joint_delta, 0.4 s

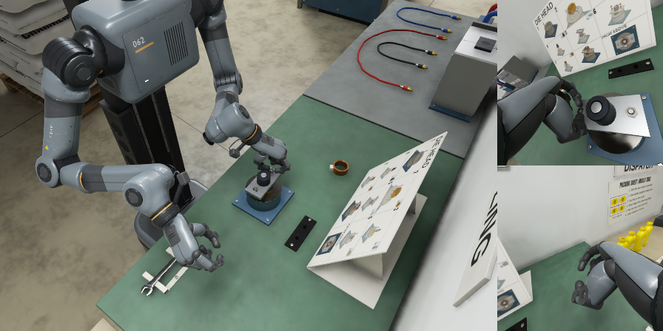R joints -7 32 -8 124 8 -57 87, 570 -282 183, 51 50 -70, 71 -70 1, 9, tips 17 28 108, 26 64 109, 6 44 75, -13 40 66. L joints 11 6 -48 106 -27 -105 78, 474 50 93, 0 1 -100, -81 -59 -1, 3, tips 16 -32 107, 25 -60 108, 6 -43 73, -13 -40 65. Torso joints 727. Base. Camera 871 -519 918, -43 49 -76, 78 63 -3

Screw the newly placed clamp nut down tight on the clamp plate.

R501499499500498499501499t500500500i500500500m500501500r500500500 L515568477545566537461497t503481492i499514492m500500499r500500498 B500500500
